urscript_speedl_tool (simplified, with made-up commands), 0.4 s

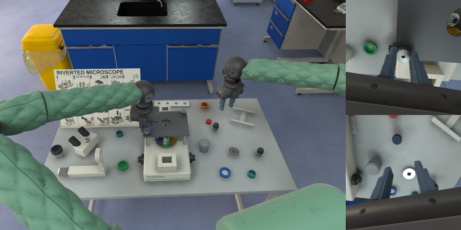R 257 747 811, 0 100 0, 91 0 42, 40. L -101 776 686, 0 100 0, 100 0 -9, 23. Camera 950, 1 71 71, 100 -2 0

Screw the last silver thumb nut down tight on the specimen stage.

right: speedl(in_tool([0.000, 0.000, 0.000, 0.00, 0.00, 0.00]), a=5)
right: rq_move(162)
left: speedl(in_tool([-0.001, 0.001, 0.001, 0.01, 0.01, 1.95]), a=5)
left: rq_move(223)
